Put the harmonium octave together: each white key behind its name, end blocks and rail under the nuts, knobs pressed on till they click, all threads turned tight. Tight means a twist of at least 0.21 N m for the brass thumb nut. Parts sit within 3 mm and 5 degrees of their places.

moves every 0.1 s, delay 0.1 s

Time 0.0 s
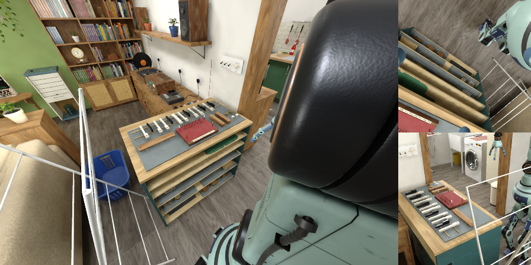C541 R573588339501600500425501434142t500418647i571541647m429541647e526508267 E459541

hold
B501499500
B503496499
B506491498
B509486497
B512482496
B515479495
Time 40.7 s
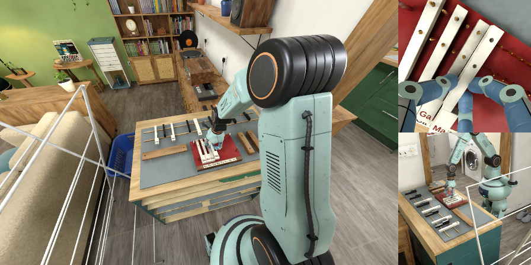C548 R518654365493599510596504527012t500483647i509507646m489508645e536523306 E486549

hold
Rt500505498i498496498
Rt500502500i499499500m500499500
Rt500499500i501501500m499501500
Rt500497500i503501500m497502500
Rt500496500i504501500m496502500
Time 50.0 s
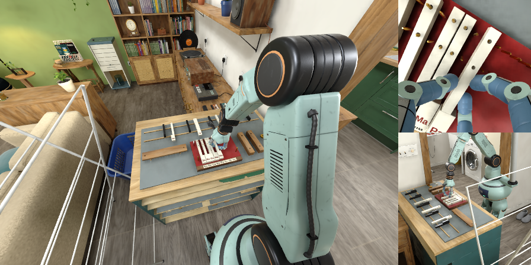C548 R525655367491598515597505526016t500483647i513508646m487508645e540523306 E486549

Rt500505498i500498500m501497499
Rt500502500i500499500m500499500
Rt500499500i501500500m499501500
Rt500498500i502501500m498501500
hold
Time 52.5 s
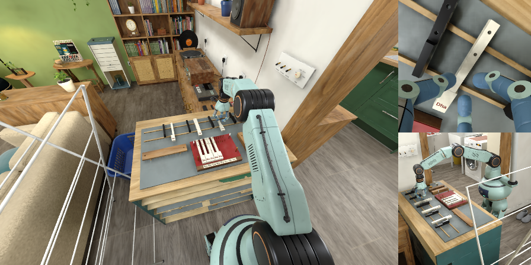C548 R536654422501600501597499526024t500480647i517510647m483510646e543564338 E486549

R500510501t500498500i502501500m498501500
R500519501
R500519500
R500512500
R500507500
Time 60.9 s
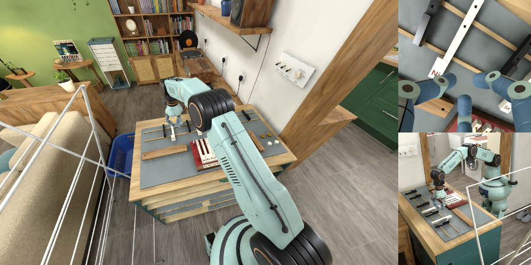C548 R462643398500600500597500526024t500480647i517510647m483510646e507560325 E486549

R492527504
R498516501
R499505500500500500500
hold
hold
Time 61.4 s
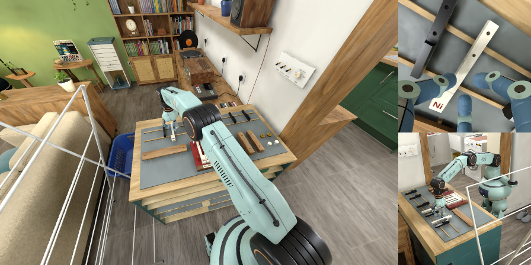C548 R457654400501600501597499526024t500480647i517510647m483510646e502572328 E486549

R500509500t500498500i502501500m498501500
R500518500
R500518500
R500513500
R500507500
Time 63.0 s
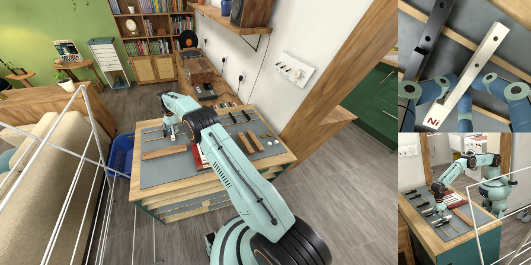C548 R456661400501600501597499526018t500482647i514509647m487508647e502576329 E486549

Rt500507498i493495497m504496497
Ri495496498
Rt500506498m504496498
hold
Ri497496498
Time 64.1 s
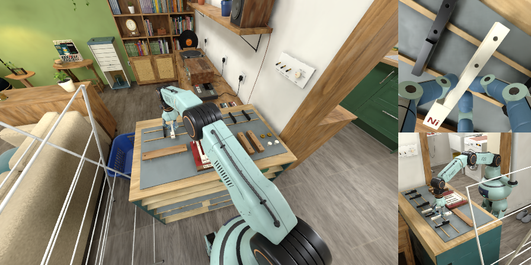C548 R458650400501600501597499526013t500483647i511508646m489508646e504569327 E486549

R544485483499500501500
R550495481499500501500
R551499481499500501500
R551500480499500501500
R550500480499500501500
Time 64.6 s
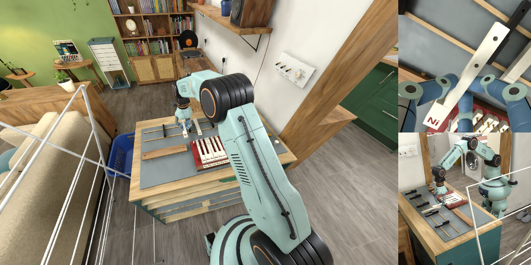C548 R481642391498600501597501526013t500483647i511508646m490508646e517543320 E486549

R550500481499500502500
R549500482
R549500481498500501500
R550500481
R550499481499500501500
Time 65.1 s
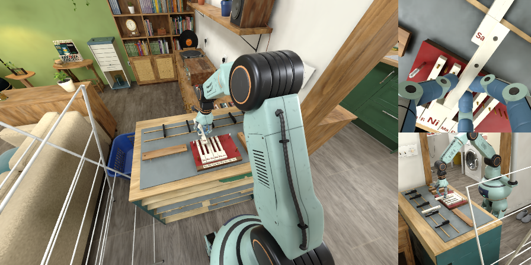C548 R508642381495600499596505526013t500483647i511508646m490508646e532530313 E486549

R550500481
R549502481
R546505483499500500500
R531515488
R514523494i498495498m502496498
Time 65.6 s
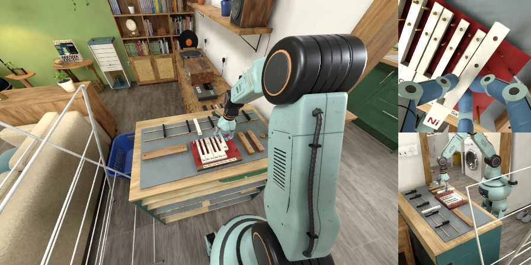C548 R533643372493600499596507526013t500483647i511508646m490508646e544523307 E486549

R504517499
Ri497497498m503497498
R500500500
R500500499
hold
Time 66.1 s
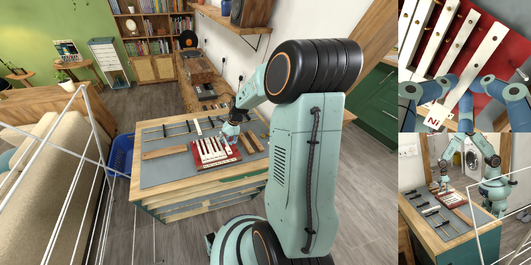C548 R539650370493600498596507526013t500483647i510508645m490508646e546525310 E486549

R500501500499500501500
R500503500
R501505500501501501500
R501507500502501501500
R500508500502500501500
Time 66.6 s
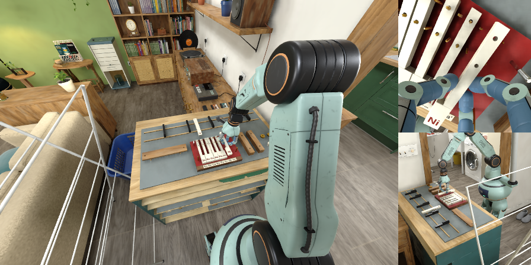C548 R539651369492600498596508526013t500483647i510508645m490508645e546525310 E486549

R500507500
R500506500501500500500
R500506499501500500500
hold
R500501500
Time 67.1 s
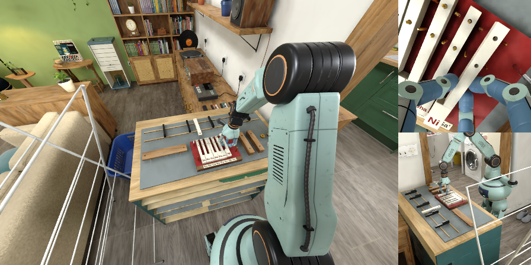C548 R539655369491600500596508526013t500483647i510508645m490508645e546527312 E486549

hold
hold
Rt500504498i498497499m502497499
Rt500501500i499499500m501499500
Rt500499500i501501500m499501500
Rt500497500i503502500m497502500
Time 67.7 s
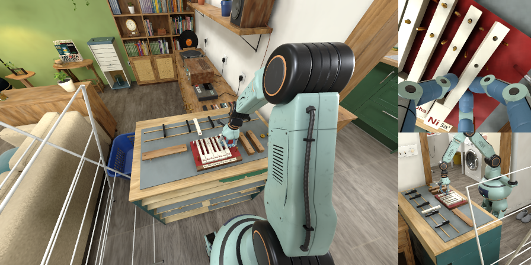C548 R539655369491600501596508526013t500483647i510508645m490508646e546527312 E486549

Rt500497500i504502500m496502500
Ri503501500m497501500
Rt500500499i503501500m497501500
Ri503500501m497500501
R500499500i503500501m497500501
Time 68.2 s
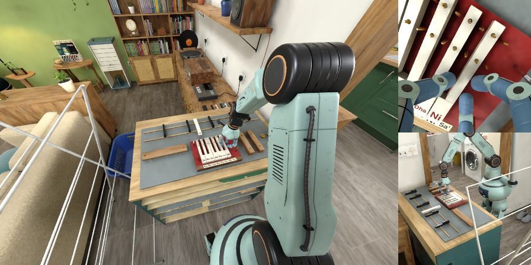C548 R539655369491600501596508526021t500479647i514510645m486510646e546527312 E486549

R500492500
R500485500
R500482500m499500500
R500483500i501500500
R500490500
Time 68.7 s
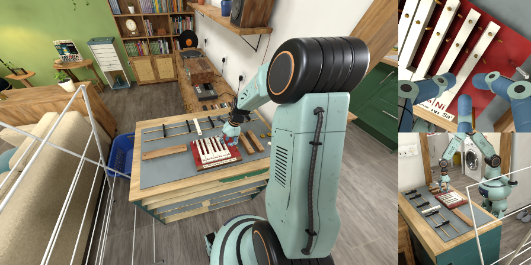C548 R539650369491600501596508526023t500480646i516510646m484510647e547524309 E486549

hold
hold
hold
R496489505t500491500i508504500m492504500
R489479511
R478483522
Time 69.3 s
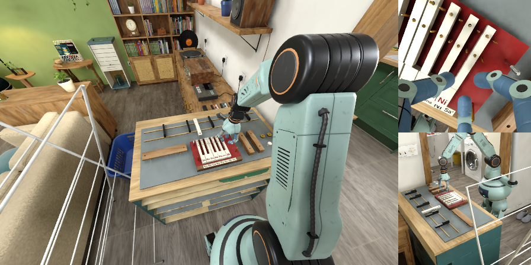C548 R538644371491600501596508526032t500475646i520512646m480512647e546523307 E486549

R469493532500500499500t500498500
R464499537500500498500m499501500
R463500538500500498500
R463500537500500497500
R463500537501500497500
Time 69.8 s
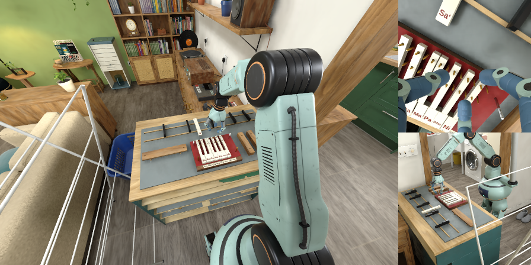C548 R520640389495600500596505526042t500471647i525514646m475514647e539530315 E486549

R464501537501500497500
R464503537501500497500
R467513534
R473524528501500499500
R483530518
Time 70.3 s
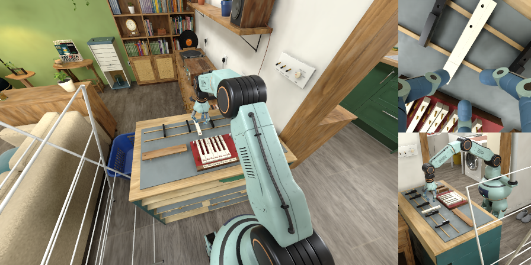C548 R501644407500600500597500526042t500471647i525514646m475514647e527549328 E486549

R493528508
R499516501
hold
hold
R500500500
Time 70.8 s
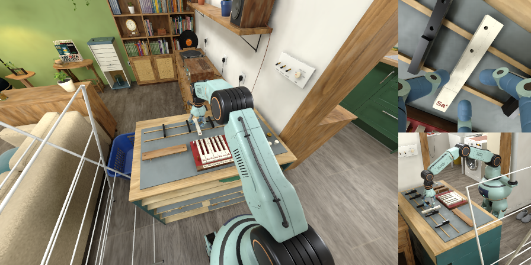C548 R498654411500600501597499526042t500471647i525514646m475514647e524560333 E486549

R500502500
R500510500
R500518500
R500518501
R500513500
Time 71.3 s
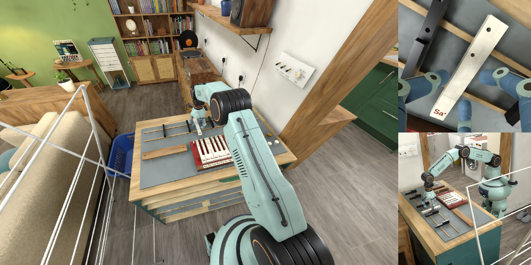C548 R498659411500600501597500526042t500471647i525514646m475514647e524562334 E486549

R500506500
hold
hold
Rt500505500i496498500m504497500
hold
Rt500505500i496498500m504497500
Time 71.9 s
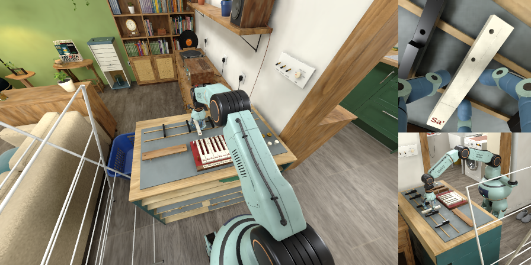C548 R498661411500600501597500526038t500474647i523513646m477513647e523563334 E486549

Rt500505500i496498500m505498500
Rt500499500i496498500m501500500
Rt500499500i496497500
Ri495497500
Rt500506498i498498498m505496498
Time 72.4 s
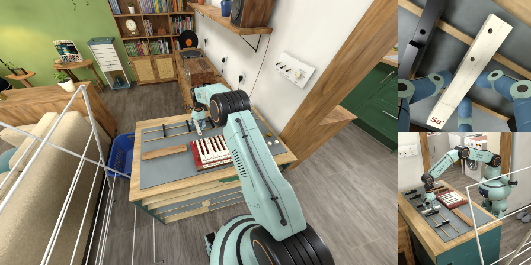C548 R498661411500600501597500526032t500474647i519511647m480512647e523563334 E486549

Rt500508497i497498497m507495497
Ri498498498m506496498
Rt500506498i498497499m503496498
Ri499496499m502496499
hold
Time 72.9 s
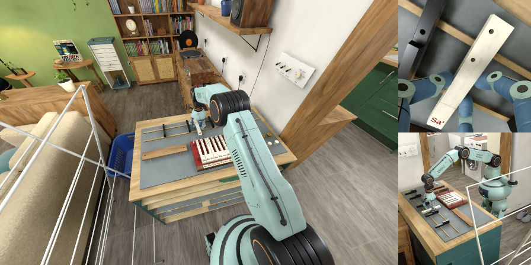C548 R498661411500600501597500526027t500476646i517511646m483512646e523563334 E486549

R500498500
R500486500
R501473499
R505462495
R512459489i499496499m501495499
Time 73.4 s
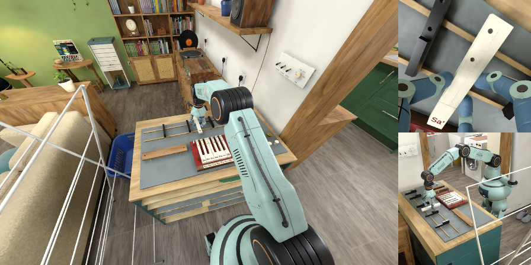C548 R499653410500600501597500526028t500476647i517511646m483511646e524560333 E486549

R523469479
R533484470499500500500
R538494467
R538498466499500501500
R538500465
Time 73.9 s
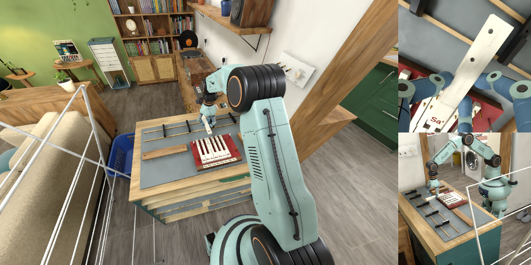C548 R514642397500600501597500526028t500476647i517511646m483511646e532540323 E486549

R539500465
R539500465499500500500
R538500466
R537502467499500500500
R534506469
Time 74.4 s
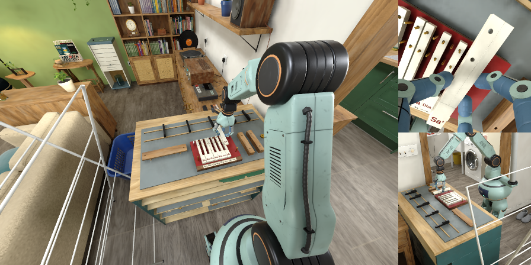C548 R535642378498600501597502526028t500476647i517511646m483511646e542526310 E486549

R523515479499500500500
R510521491
R503516498
hold
hold
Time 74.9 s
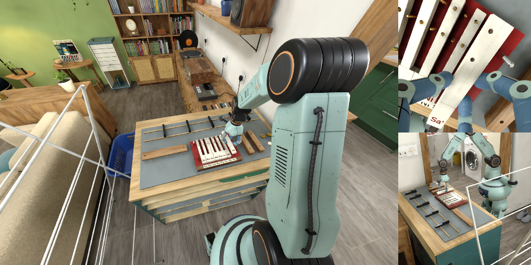C548 R544649370498600500597502526028t500476647i517511646m483511646e547524309 E486549

hold
R500501501499500500500
R500503501499500501500
R500506500501500501500
R501508499502500501500
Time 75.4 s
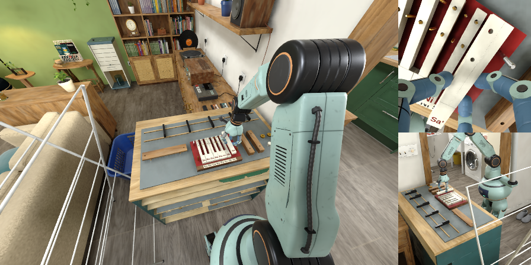C548 R544650370497600499597503526028t500476647i517511646m483511646e547525310 E486549

R501509499502500501500
R500508500502500500500
R500505500502500500500
hold
hold
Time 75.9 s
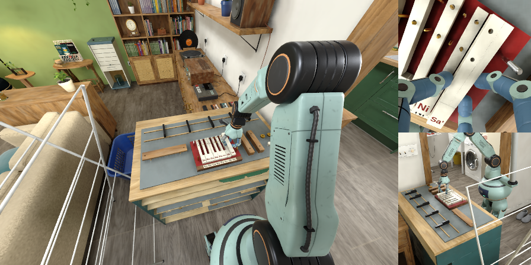C548 R544654370496600503597503526028t500476647i517511646m483511646e547526311 E486549

hold
Rt500503499i500498500m500498500
Rt500499500i499500500m501500500
Rt500498500i502501500m498501500
Rt500496500i504502500m496502500
hold
Ri503502500m496502500
Rt500500499i503501500m496501500
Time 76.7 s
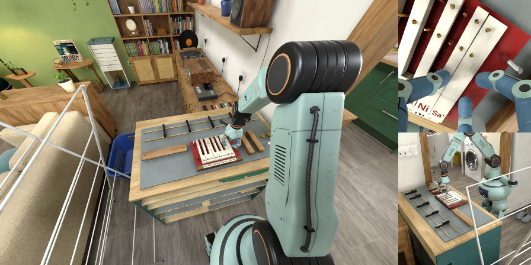C548 R544654370496600503597503526035t500472647i520513646m480513646e547526311 E486549

Rt500501500m496501500
R500496499m496501500
R500489499
R500483499m496502501
R500482500m498501501
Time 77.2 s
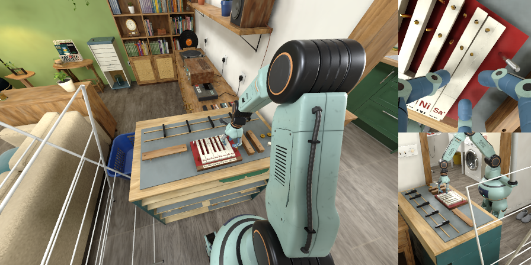C548 R544652370496600503597503526039t500472647i523514646m477514646e547525309 E486549

R500487501m500500501
R500494501i501500501
Rm501499500
R500500500
hold
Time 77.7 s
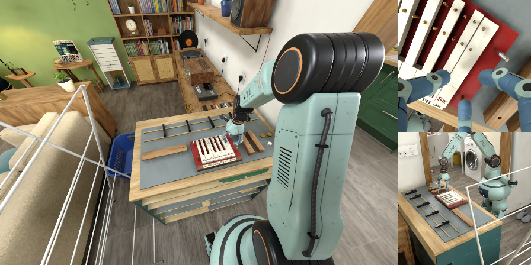C548 R544646370496600503597503526040t500472647i524514647m476514647e547522306 E486549

R496494501t500506500i495497500m505497500
R489485503
R477483506t500505500i495497500m505497500
R463490510t500503499i496498499m504498499
R454498513t500505498i494496497m506496497
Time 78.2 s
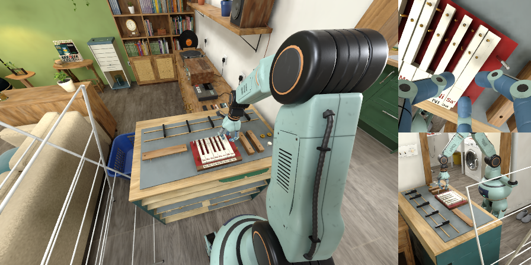C548 R537641372497600503597503526029t500478647i519511647m480511647e545521304 E486549

R451501514t500501500i499500500m501500500
R451500514500500500500t500499501i501501501
R451500513t500498501
R451500513
R451500514501500500500
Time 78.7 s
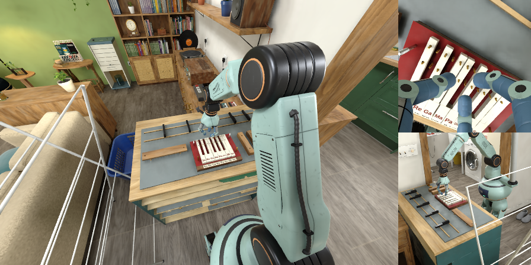C548 R510641379497600502597502526026t500479647i518510647m482511647e534526309 E486549

R451500514
R451501513
R451501513501500500500
R451500514501500499500
R451500514
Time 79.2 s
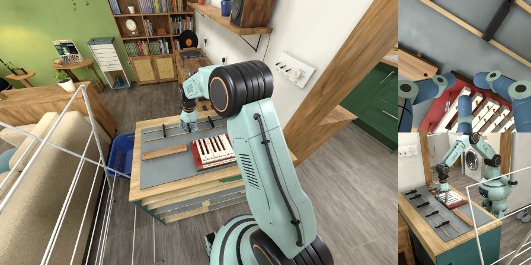C548 R483641386498600503597501526026t500479647i518510647m482511647e521536315 E486549

R451501514
R451501514
R451500513501500500500
R452504513
R454512514
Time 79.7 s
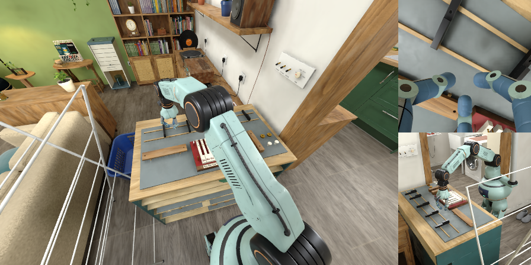C548 R456641393500600504597499526026t500479647i518510647m482511647e506553321 E486549

R465521511
R481526506
R493520503
R498510501
hold
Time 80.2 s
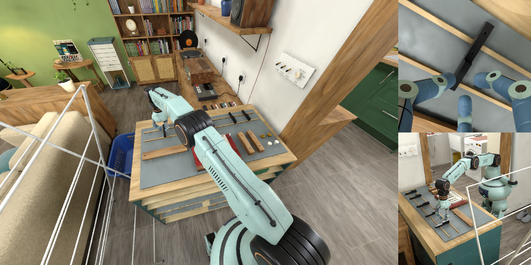C548 R443651397500600504597499526026t500479647i518510647m482511647e496577325 E486549

hold
hold
R500509500
R500518500500499499500
R500519500
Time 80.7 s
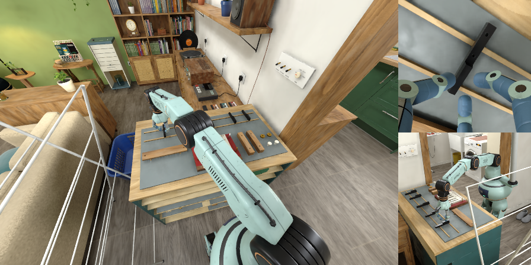C548 R443654397499600504597499526026t500479647i518510647m482511647e496577326 E486549

R500513500500500500500
R500506500
hold
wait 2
Rt500505500i495497500m504497500
hold
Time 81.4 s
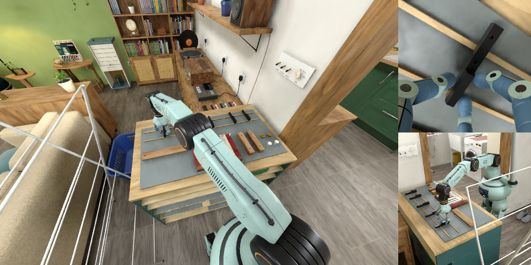C548 R443659397500600504596499526026t500479647i518510647m482511647e495581326 E486549

Rt500505500i495497500m505497500
Rt500503500i495497500m505497500
Rt500500499i500499500m505497500
Rt500500499m505496499
Ri501500499m506496499
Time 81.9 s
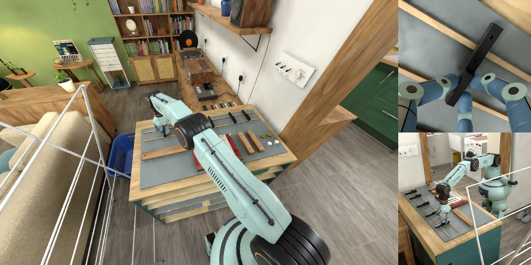C548 R443659397500600504596499526016t500483647i513508648m488508648e495580326 E486549

Ri497498499m502498499
Rt500506498i493496497m505496497
Ri493496497
Rt500507498
Rt500505498i498497499
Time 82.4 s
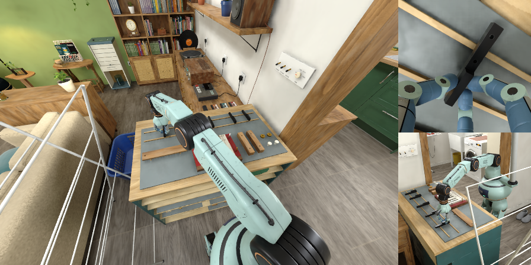C548 R443659397500600504596499526011t500482647i510507646m491506647e495580326 E486549

Ri500497500m503495498
Rm502495498
hold
R500493500i497497498m504496497
R500480500
